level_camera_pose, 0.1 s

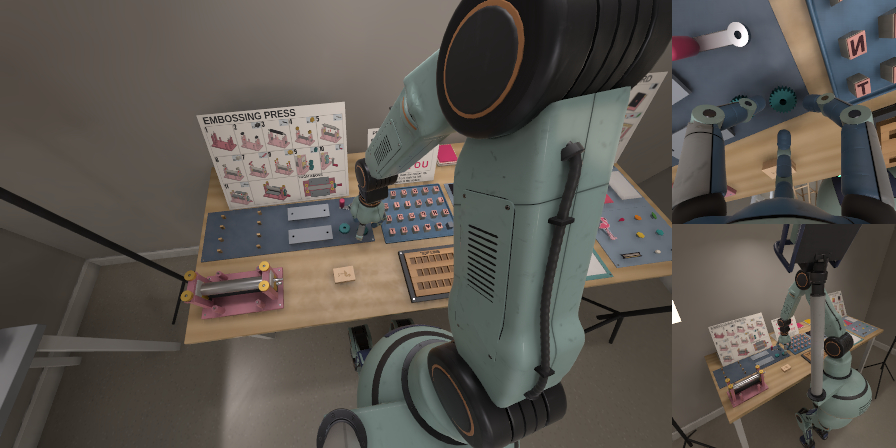R 87 650 344, 0 100 -1, 64 0 -77, 48, tips 0 -32 146, 28 16 147, -28 16 146. Base. Camera 694, 0 88 48, 100 0 0
R522663336500600499564500423048t500500500i500500500m500500500 B500500500

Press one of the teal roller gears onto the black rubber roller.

R522665337500600499564499424048
